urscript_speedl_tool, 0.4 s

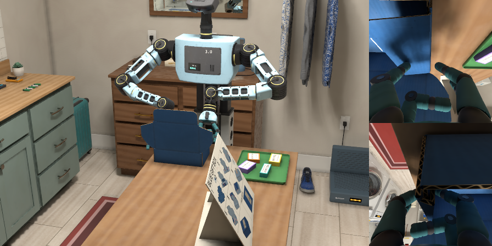R -133 941 2107, -15 82 -56, 97 0 -26, 7, tips 19 -12 130, 19 11 128, -19 -19 81, -19 -49 131. L 86 871 2045, -15 82 -56, 97 1 -25, 45, tips 19 15 131, 19 -46 131, -19 21 85, -19 48 131. Base. Camera 1842, 0 36 93, 100 1 0

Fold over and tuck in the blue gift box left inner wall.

speedl(in_tool([0.000, 0.000, 0.000, 0.00, 0.00, 0.00]), a=5) # right
rq_move(254) # right
set_thumb([0.000, 0.000, 0.000]) # right
set_index([0.000, 0.000, 0.000]) # right
set_middle([0.000, 0.000, 0.000]) # right
set_ring([0.000, 0.000, 0.000]) # right
speedl(in_tool([0.051, -0.002, 0.075, 0.00, 0.00, 0.00]), a=5) # left
rq_move(157) # left
set_thumb([0.000, 0.000, 0.000]) # left
set_index([0.000, 0.011, 0.001]) # left
set_middle([0.000, 0.000, 0.000]) # left
set_ring([0.000, 0.000, 0.000]) # left
set_base([0.000, 0.000, 0.000])
